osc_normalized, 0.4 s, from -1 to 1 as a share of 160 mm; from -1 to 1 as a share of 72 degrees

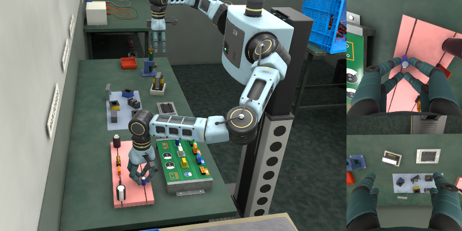R 361 -322 277, 0 0 -100, 0 100 0, 112, tips 19 -66 131, 19 66 131, -19 66 131, -19 -66 131. L 506 308 38, 0 0 -100, 97 26 0, 14, tips 19 16 131, 19 -14 131, -19 -9 131, -19 6 131. Base. Camera 596 1181 826, -18 -83 -52, -98 19 4

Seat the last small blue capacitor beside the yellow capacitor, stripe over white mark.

[0.000, 0.000, 0.000, 0.000, 0.000, 0.000, -1.00, 0.000, 0.000, 0.000, 0.000, 0.000, 0.000, 0.000, 0.000, 0.000, 0.000, 0.000, 0.000, 0.006, -0.002, 0.104, 0.000, 0.000, 0.000, 1.00, 0.000, -0.108, -0.056, 0.000, 0.155, -0.096, 0.000, 0.160, -0.098, 0.000, -0.153, -0.101, 0.000, 0.000, 0.000]
